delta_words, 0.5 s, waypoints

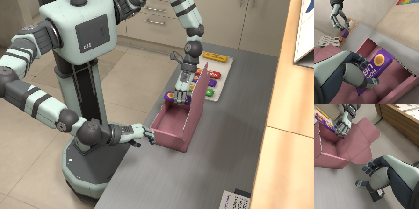R -51 790 656, 41 90 14, 85 -43 30, 30, tips 13 18 104, 18 60 105, 3 60 105, -10 61 102. L 84 844 925, 0 100 1, 37 0 93, 39, tips 13 -12 105, 18 -64 105, 3 -64 105, -11 -64 102. Base. Camera 1779, -1 69 72, 100 1 0

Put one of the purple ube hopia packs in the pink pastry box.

R left 1 near 1 tipaway 0 open 1t500500500i500500500m500500500 L left 36 down 3 near 96 tipaway 0 close 15t500486498i500507499m500504499r500502499 B500500500
